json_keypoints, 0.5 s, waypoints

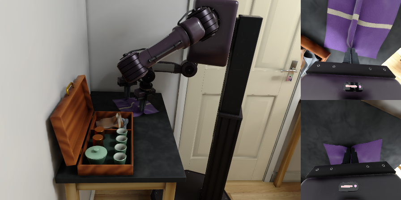R 491 -78 26, -3 4 -100, -70 -71 -1, 3. L 343 65 36, 14 -8 -99, -59 -81 -1, 3. Base. Camera -9 1132 600, 25 -87 -41, -95 -30 6
{"right": {"points": [494.5, -83.4, 146.3, 499.0, -70.1, 26.6, 482.8, -86.6, 26.4]}, "left": {"points": [326.7, 74.9, 154.8, 336.8, 55.6, 36.3, 350.1, 74.0, 36.6]}, "base": [0.0, 0.0, 0.000]}

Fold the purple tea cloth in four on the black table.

{"right": {"points": [482.4, -91.3, 176.7, 497.0, -79.8, 57.5, 477.5, -95.4, 56.3]}, "left": {"points": [357.2, 67.2, 178.2, 353.0, 63.3, 57.8, 371.5, 78.2, 59.0]}, "base": [0.1, -0.1, -0.001]}
